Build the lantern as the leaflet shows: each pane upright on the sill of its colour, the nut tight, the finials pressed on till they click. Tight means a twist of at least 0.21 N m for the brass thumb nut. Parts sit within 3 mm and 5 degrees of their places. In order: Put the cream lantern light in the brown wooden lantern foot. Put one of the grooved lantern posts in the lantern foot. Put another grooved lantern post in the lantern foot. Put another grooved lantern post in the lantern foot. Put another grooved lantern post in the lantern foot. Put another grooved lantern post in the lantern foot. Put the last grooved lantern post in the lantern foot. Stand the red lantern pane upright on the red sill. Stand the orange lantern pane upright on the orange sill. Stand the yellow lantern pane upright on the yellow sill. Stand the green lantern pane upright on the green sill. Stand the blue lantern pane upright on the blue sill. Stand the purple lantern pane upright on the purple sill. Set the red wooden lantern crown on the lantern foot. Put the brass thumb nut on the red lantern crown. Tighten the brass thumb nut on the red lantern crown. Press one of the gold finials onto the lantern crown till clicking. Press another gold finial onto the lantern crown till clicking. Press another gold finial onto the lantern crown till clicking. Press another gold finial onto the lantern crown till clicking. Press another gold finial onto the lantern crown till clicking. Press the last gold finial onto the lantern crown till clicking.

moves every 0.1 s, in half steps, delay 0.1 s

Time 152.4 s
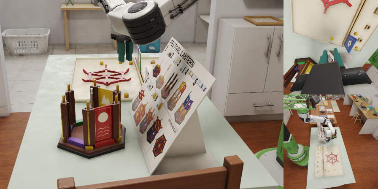C523 R486604566500600499584500555022e499552485

R521510608501520501500
R523508607500520500500
R523508607500520500500
R523510607501522501500e470500606
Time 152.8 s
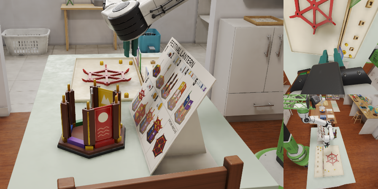C523 R491607592500600499592500539022e487555513

R521510608503522500500e476496607
R520508607501520499500e483494608
R521508606500520500500e490494607
R519508600501520501500e497492600
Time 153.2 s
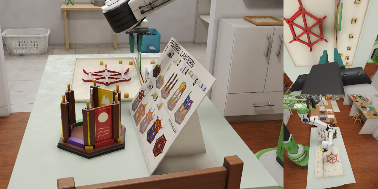C523 R496609615501600499597499525022e483554537

R516508591501518501500e502492588
R513506570503514500500
R509502548503508500500
R503500524501504501500
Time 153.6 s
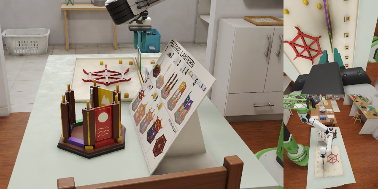C523 R499611632500600499599500514022e484553551

hold
hold
hold
R499508501
